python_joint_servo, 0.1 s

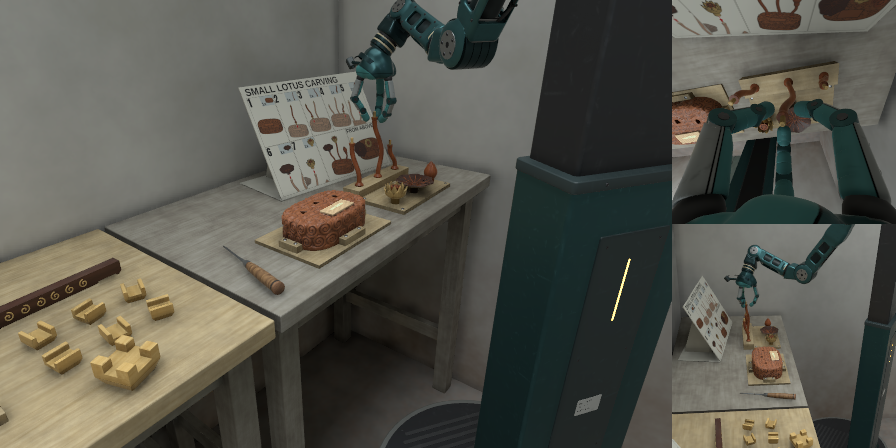R joints -2 26 83 41 -99 107, 525 85 194, 0 1 -100, -10 -100 -1, 28, tips 0 -22 152, 20 11 153, -20 11 152. Torso joints 834. Base. Camera -581 535 443, 87 -27 -42, -30 -95 -1
arm.servo_j([-0.030, 0.447, 1.443, 0.709, -1.732, 1.875])
arm.gripper.move(0.028)
arm.move_thumb(0.000, -0.022, 0.152)
arm.move_index(0.020, 0.011, 0.153)
arm.move_middle(-0.020, 0.011, 0.152)
torso.move(0.834)
base.move(0.000, 0.000, 0.000)

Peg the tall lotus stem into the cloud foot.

arm.servo_j([-0.030, 0.442, 1.440, 0.707, -1.723, 1.869])
arm.gripper.move(0.020)
arm.move_thumb(0.000, -0.017, 0.152)
arm.move_index(0.016, 0.008, 0.153)
arm.move_middle(-0.017, 0.010, 0.152)
